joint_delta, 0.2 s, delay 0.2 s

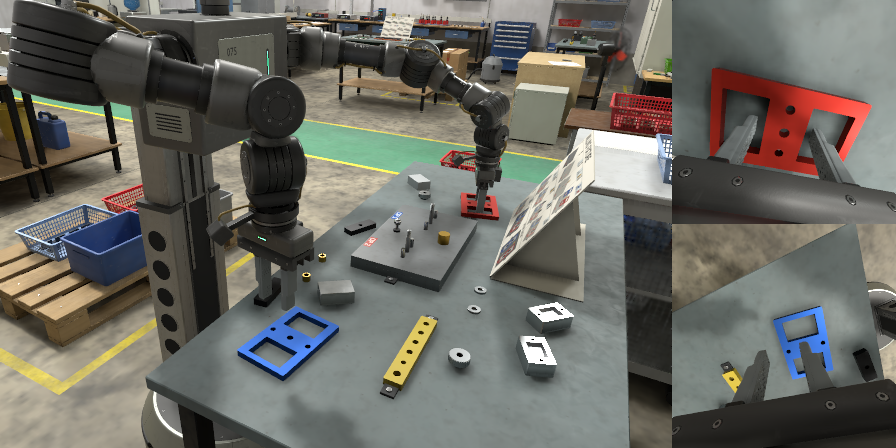R joints 113 58 -123 111 -74 6 63, 460 -431 1002, 0 0 -100, -97 23 0, 38. L joints 87 29 -124 48 -60 21 127, 635 428 864, 0 0 -100, -21 98 0, 64. Torso joints 792. Base. Camera 790 -954 1422, -37 82 -44, 91 42 3

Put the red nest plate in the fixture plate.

R500500500500500500500500 L501502502504499498500471
